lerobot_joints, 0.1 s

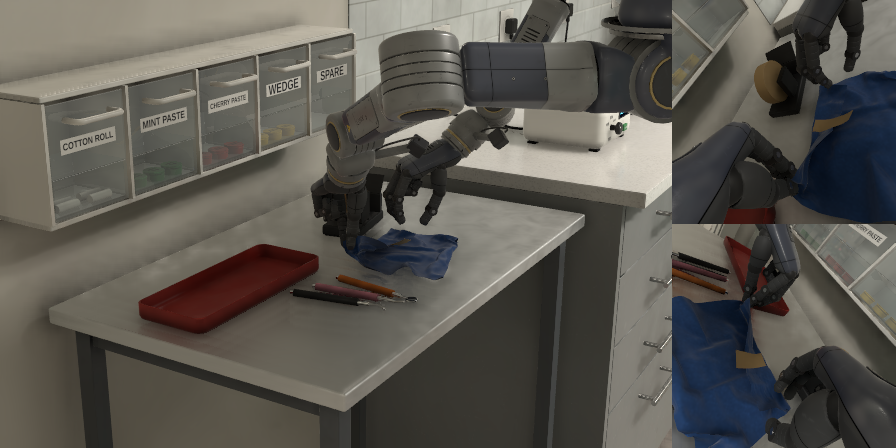R joints 23 108 -144 100 158 17 -38, 512 -65 899, 14 11 -98, 73 66 18, 29, tips 15 25 124, 23 69 125, 6 68 125, -10 40 66, -21 39 59. L joints 41 91 -114 86 104 -28 -14, 544 114 909, 1 -4 -100, -64 77 -3, 0, tips 16 -41 126, 25 -50 126, 9 -50 127, -10 -43 56, -22 -42 51. Torso joints 601. Base. Camera -152 1496 1443, 44 -84 -31, -89 -46 -1
{"right_j1.pos": 22.8, "right_j2.pos": 108.4, "right_j3.pos": -144.4, "right_j4.pos": 99.8, "right_j5.pos": 157.6, "right_j6.pos": 16.6, "right_j7.pos": -37.6, "right_grip.pos": 30, "right_thumb_x.pos": 15.3, "right_thumb_y.pos": 24.9, "right_thumb_z.pos": 123.9, "right_index_x.pos": 23.4, "right_index_y.pos": 68.6, "right_index_z.pos": 125.4, "right_middle_x.pos": 6.3, "right_middle_y.pos": 68.3, "right_middle_z.pos": 125.3, "right_ring_x.pos": -10.1, "right_ring_y.pos": 39.9, "right_ring_z.pos": 65.8, "right_little_x.pos": -21.2, "right_little_y.pos": 38.9, "right_little_z.pos": 59.4, "left_j1.pos": 41.0, "left_j2.pos": 91.4, "left_j3.pos": -114.1, "left_j4.pos": 85.8, "left_j5.pos": 103.8, "left_j6.pos": -27.7, "left_j7.pos": -13.8, "left_grip.pos": 0, "left_thumb_x.pos": 15.6, "left_thumb_y.pos": -40.5, "left_thumb_z.pos": 125.9, "left_index_x.pos": 25.2, "left_index_y.pos": -49.6, "left_index_z.pos": 125.5, "left_middle_x.pos": 8.5, "left_middle_y.pos": -50.4, "left_middle_z.pos": 127.1, "left_ring_x.pos": -10.5, "left_ring_y.pos": -42.6, "left_ring_z.pos": 55.7, "left_little_x.pos": -22.1, "left_little_y.pos": -41.8, "left_little_z.pos": 50.8, "t1.pos": 601.0, "forward.pos": 0.0, "left.pos": 0.0, "turn_left.pos": 0.0}

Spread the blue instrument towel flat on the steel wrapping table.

{"right_j1.pos": 28.8, "right_j2.pos": 105.1, "right_j3.pos": -137.8, "right_j4.pos": 97.3, "right_j5.pos": 145.6, "right_j6.pos": 6.9, "right_j7.pos": -41.1, "right_grip.pos": 30, "right_thumb_x.pos": 15.3, "right_thumb_y.pos": 25.0, "right_thumb_z.pos": 123.9, "right_index_x.pos": 23.4, "right_index_y.pos": 68.6, "right_index_z.pos": 125.4, "right_middle_x.pos": 6.0, "right_middle_y.pos": 68.7, "right_middle_z.pos": 125.1, "right_ring_x.pos": -10.2, "right_ring_y.pos": 40.3, "right_ring_z.pos": 65.8, "right_little_x.pos": -21.6, "right_little_y.pos": 38.6, "right_little_z.pos": 59.5, "left_j1.pos": 40.0, "left_j2.pos": 91.6, "left_j3.pos": -111.1, "left_j4.pos": 83.2, "left_j5.pos": 107.5, "left_j6.pos": -33.1, "left_j7.pos": -15.7, "left_grip.pos": 0, "left_thumb_x.pos": 16.0, "left_thumb_y.pos": -58.2, "left_thumb_z.pos": 120.0, "left_index_x.pos": 21.9, "left_index_y.pos": -41.3, "left_index_z.pos": 122.7, "left_middle_x.pos": 5.9, "left_middle_y.pos": -40.7, "left_middle_z.pos": 122.2, "left_ring_x.pos": -10.3, "left_ring_y.pos": -42.4, "left_ring_z.pos": 56.0, "left_little_x.pos": -21.3, "left_little_y.pos": -41.0, "left_little_z.pos": 51.5, "t1.pos": 601.0, "forward.pos": -0.1, "left.pos": 0.2, "turn_left.pos": 0.0}
